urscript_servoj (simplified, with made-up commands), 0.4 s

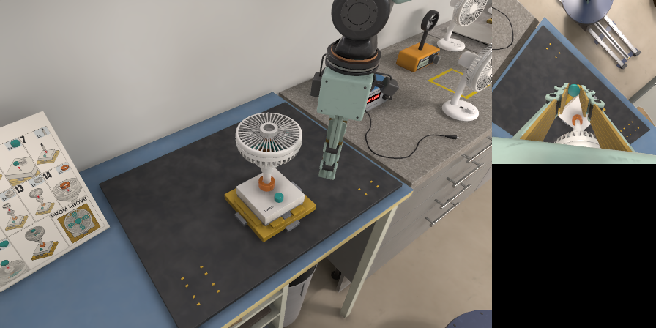R joints 59 28 110 0 41 -4, 390 -591 156, 0 -1 -100, 81 58 0, 30. Torso joints 53. Camera 850 -235 689, -40 -60 -69, -82 57 -2
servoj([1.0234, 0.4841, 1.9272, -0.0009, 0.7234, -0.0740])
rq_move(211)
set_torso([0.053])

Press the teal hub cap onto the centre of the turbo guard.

servoj([1.0104, 0.4354, 1.7700, -0.0003, 0.9341, -0.0610])
rq_move(225)
